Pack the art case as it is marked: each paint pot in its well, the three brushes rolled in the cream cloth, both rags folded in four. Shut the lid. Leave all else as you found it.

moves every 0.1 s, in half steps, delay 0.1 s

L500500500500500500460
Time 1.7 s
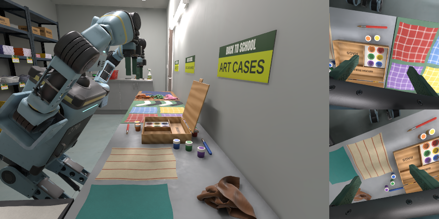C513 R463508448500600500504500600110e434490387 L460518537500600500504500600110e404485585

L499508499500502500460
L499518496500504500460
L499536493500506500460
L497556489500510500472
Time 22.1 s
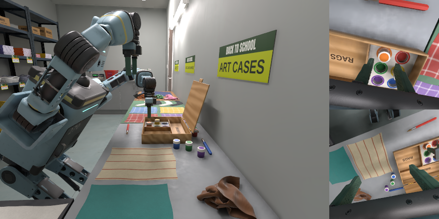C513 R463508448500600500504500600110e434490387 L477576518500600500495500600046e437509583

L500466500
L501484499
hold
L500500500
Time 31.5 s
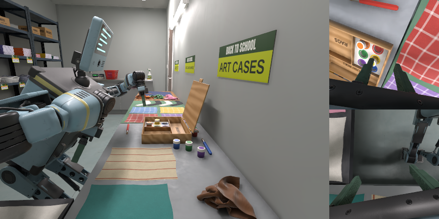C513 R419580398456589488474500597110e413537333 L467566546522594475491527596046e408547613

L502490466508516494500e535486487
Re500498500 L501490470511514494500e535484487
L500488475511512494500e528478488
L500488477510512496500e525478488
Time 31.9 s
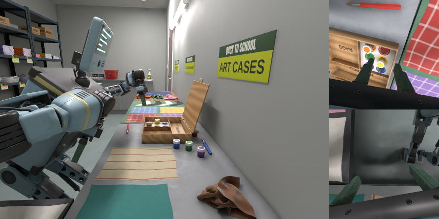C513 R419580398456589488474500597110e413536333 L468564539523595480503520598046e416544610

Re500502500 L500492480510512496500e522478486
L501492482511510494500e520474486
L501492484511508494500e515476490
L498492487510508496500e515478487
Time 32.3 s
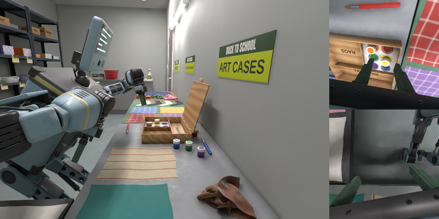C513 R419580398456589488474500597110e413536333 L468562535525596486512512599046e421538607

L498492490508508497500e511482491
L500492492507506496500e510482490
L500494492507504496500e507482493
L499496493506504497500
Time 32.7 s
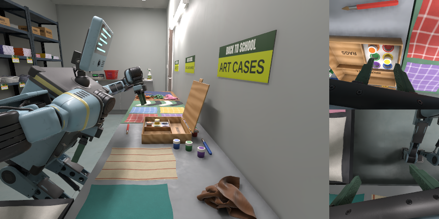C513 R419580398456589488474500597110e413536333 L468560533527596491517505598046e424534605

L500496494506504497500
L501496496504502499500
L501496499503500500500e503488494
L500498500503500500500
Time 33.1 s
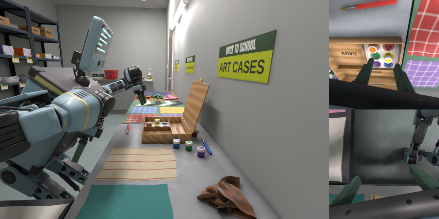C513 R419580398456589488474500597110e413536333 L468559531529596494519501598046e426532603

hold
hold
L500500500
B504497500
B514490500
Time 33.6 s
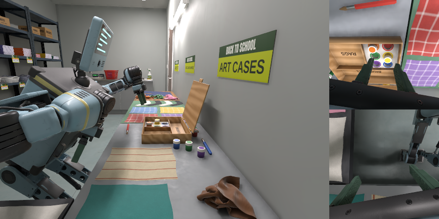C513 R419580398456589488474500597110e413536333 L468559531529596495519500598046e426530603

B525482500
B534475500
B539471500
B538472500
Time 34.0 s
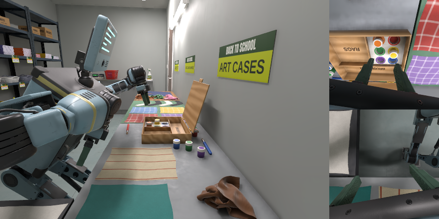C513 R428580390456589488474500597110e422536326 L477559524529596494519500598046e435530595

B532477500
B523483500
B512492500
hold
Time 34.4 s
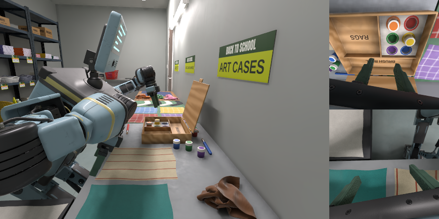C513 R443580379456589488474500597110e436536315 L491559512528596495519500598046e449530584

hold
hold
hold
hold
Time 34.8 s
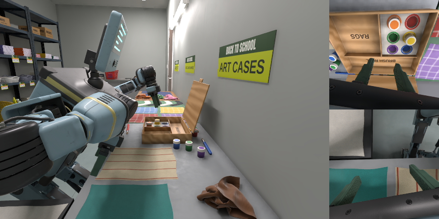C513 R442580379456589488474500597110e437536314 L491559513529596495519500598046e449530584

hold
hold
L506502489
L511506474
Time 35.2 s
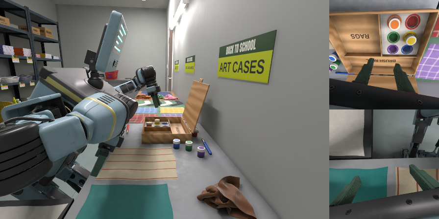C513 R443580379456589488474500597110e437536314 L492559512529596495519500598046e449530584

L518510456
L525514440
L529516430
L529516428
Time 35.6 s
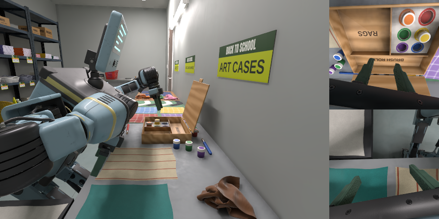C513 R443580379456589488474500597110e437536314 L496562501528596495519500598046e458529577

L530514426e553486437
L530516426e549490439
L530516426e547496434
L530516426e542496437
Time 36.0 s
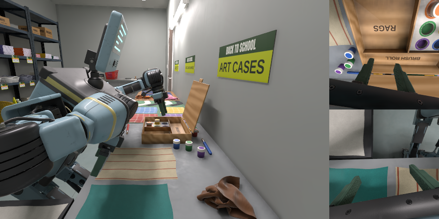C513 R443580379456589488474500597110e437536314 L503565485528596495519500598046e470527564

L530516426
L530516426
L530516426
L530516426
